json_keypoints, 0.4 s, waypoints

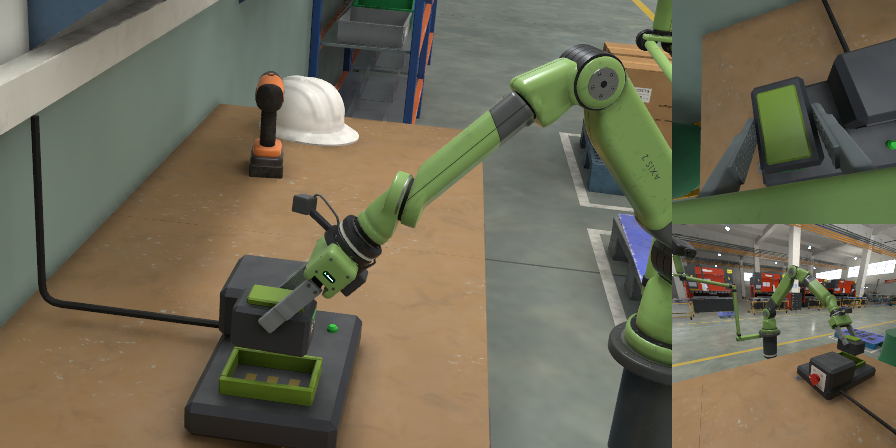R 553 176 158, 67 0 -74, -1 -100 0, 68. Camera 365 1301 744, 9 -92 -37, -99 -13 7
{"arm": {"points": [472.8, 175.8, 246.8, 553.6, 219.6, 158.0, 553.1, 131.9, 157.6]}}

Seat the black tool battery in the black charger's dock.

{"arm": {"points": [474.7, 178.6, 230.0, 552.7, 216.9, 138.7, 552.6, 139.1, 139.0]}}
